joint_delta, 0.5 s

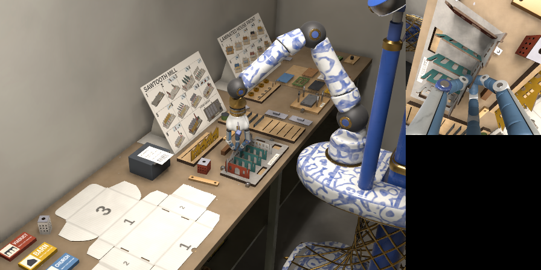R joints 10 29 47 110 -25 53 49, 426 197 59, -3 0 -100, 100 1 -3, 1, tips 0 -10 147, 7 4 146, -6 4 146. Torso joints 515. Base. Camera -367 1712 1180, 45 -72 -53, -85 -53 -1

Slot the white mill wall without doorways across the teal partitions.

R499502499500499499501512t500492499i507504500m492504500 B500500500
